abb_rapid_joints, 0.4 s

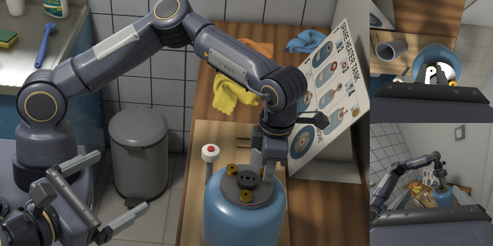R joints 5 -34 -12 143 67 56 81, 299 -138 1173, 63 77 -14, 74 -64 -21, 110. L joints 11 58 57 68 118 -90 44, 568 101 983, 0 1 -100, 0 -100 -1, 24. Torso joints 504. Base. Camera 448 -663 1773, -6 75 -66, 100 10 2
T_ROB_R: MoveAbsJ [5.2,-34.2,-12.3,142.9,67.3,55.7,80.5], vmax, fine, tool0;
T_ROB_R: g_MoveTo 110.0;
T_ROB_L: MoveAbsJ [11.4,57.8,57.1,68.5,118.1,-90.4,44.0], vmax, fine, tool0;
T_ROB_L: g_MoveTo 23.8;
Set_torso [504.3];
Set_base [0.0,0.0,0.0];

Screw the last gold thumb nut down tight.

T_ROB_L: MoveAbsJ [11.4,58.0,57.4,68.3,117.8,-90.7,36.4], vmax, fine, tool0;
T_ROB_L: g_MoveTo 38.8;
Set_base [-0.1,0.0,0.0];
